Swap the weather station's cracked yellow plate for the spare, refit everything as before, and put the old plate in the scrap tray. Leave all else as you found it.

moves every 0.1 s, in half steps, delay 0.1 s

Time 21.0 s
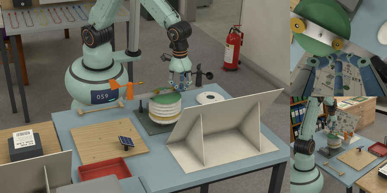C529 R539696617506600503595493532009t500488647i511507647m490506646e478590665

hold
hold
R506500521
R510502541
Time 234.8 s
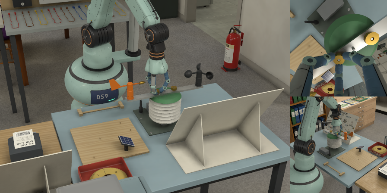C529 R513697616500600500566500424020t500483647i517509646m486509646e467584670

Rt500514494i484493492m513489492
Rt500514493i483492491m514489491
hold
hold
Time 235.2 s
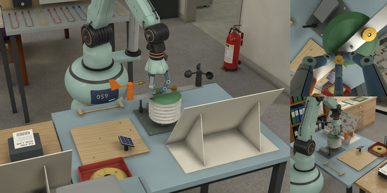C529 R513697616500600500558500418019t500483647i516509646m486509646e467584669

hold
Rt500508497i491495496m508494496
Rt500501500i499499500m501499500
Rt500498500i502501500m498501500
Rt500496500i503502500m497502500
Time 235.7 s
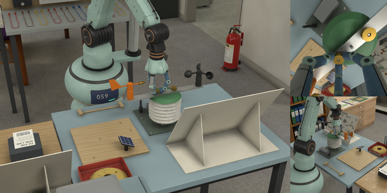C529 R513697616500600500558500418021t500481647i517509647m485509647e467584669

R500500500t500495499i505503499m495503499
Rt500495499i504503500m495503500
Ri502501500m497502500
Rt500499500
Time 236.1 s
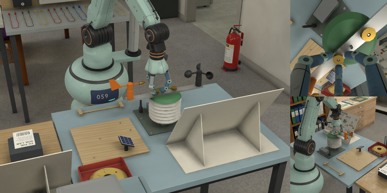C529 R513697616500600500558500419032t500476646i521512646m480512646e467584670

R500492500
R501478502
R507462504500490500500
R521448507500468500500
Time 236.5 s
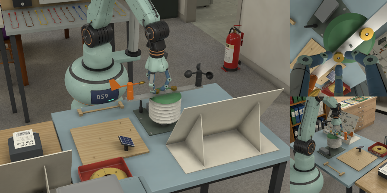C529 R513694616500600500559500419032t500475647i521512646m480512646e466583670

R532452512500442500500
R542468515500414500500
R539486514500398500500
R525494507500388500500
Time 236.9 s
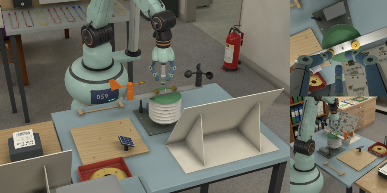C529 R521685619500600500591500459032t500475647i521512646m480512646e466582674

R521502507500386500500
R532508512500390500500
R542522515498404501500
R541542513498424501500
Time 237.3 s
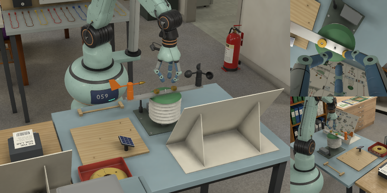C529 R527686621500600500592500540032t500475647i521512646m480512646e469583673

R530552510500450500500
R514546504499478498500
R502532501499494498500
hold
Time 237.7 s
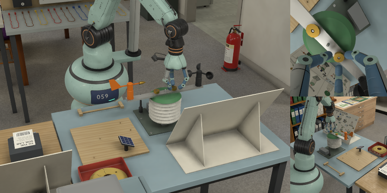C529 R532696623500600500575500566032t500475647i521512646m480512646e475587670

hold
R500500500500502500500
hold
hold
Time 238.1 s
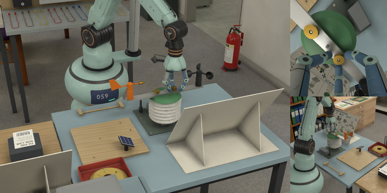C529 R532697623500600500575500566032t500475647i521512646m480512646e476587669

Rt500511500i491495500m508495500
Rt500503499i497499499m503498499
Rt500503500i498499500m502499500
Rm504498501
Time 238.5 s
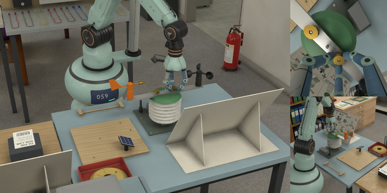C529 R532697623500600500575500566024t500480647i518510646m484510646e476587669

Rt500499500m503498501
Rm504497500
Rt500504499i496498499m504498498
Rt500508497i491495496m508495495
R498500501500506500500t500507498i492496497m507496496
R498500501500520500500t500507497i491495496m508495495
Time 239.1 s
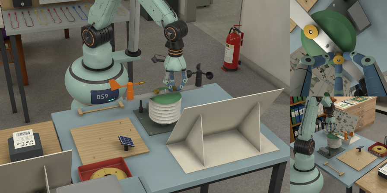C529 R532697623500600500575500566021t500481646i517510646m486509647e476587669

R500498500500532500500t500508497i490495495m510494494
R500498500500536500500i489495495m511493494
R500500500500534500500m510492494
R500498500500534500500
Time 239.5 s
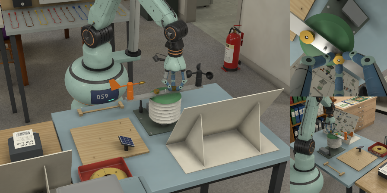C529 R532697623500600500587500549020t500481646i517508646m486509646e476587669

R500498500502536499500i488497495
R500500500502536499500
R500498500500534500500
R500498500500534500500t500509496i487498494m510491494
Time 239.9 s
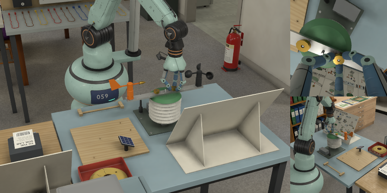C529 R532698623500600501597500524020t500482646i517508646m486510646e476587669

R500500500499536498500t500510495i485497493m511489493
R500498500499536498500t500509496i486498494m509490494
R500498500500528500500t500508496i487499495
Rt500508497
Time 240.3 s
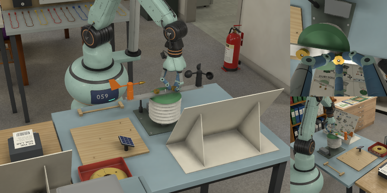C529 R532697623500600500600500498020t500482646i517508646m486509646e476587669

R502498499500504500500
Rt500509496i486498494m511490493
Rt500511495i485497493m513490492
Rt500509496i488497495m510492494
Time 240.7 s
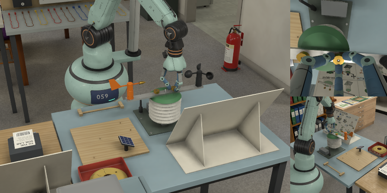C529 R532697623500600500600500491020t500481646i516509646m486509646e476587669

Rt500503499i496499498m504497498
Rt500499500i501501500m499501500
Rt500497500i503502500m497502500
R500500500t500496500i503502500m496502500
hold
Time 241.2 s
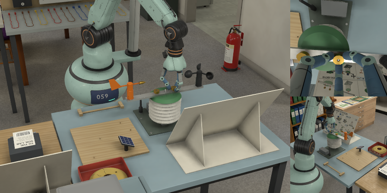C529 R532697623500600500600500492024t500479647i518509646m484510646e476587669

Ri501501500m497502500
Ri501501500m497501500
R500500500500498500500
R500500500500488500500i501501501
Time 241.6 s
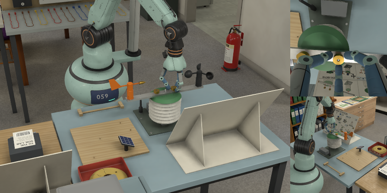C529 R532697623500600500600500492030t500476647i520511646m480512646e476587669

R500500500500474500500t500499500
R500500500500452500500
R500500500500432500500
R500500500500422500500
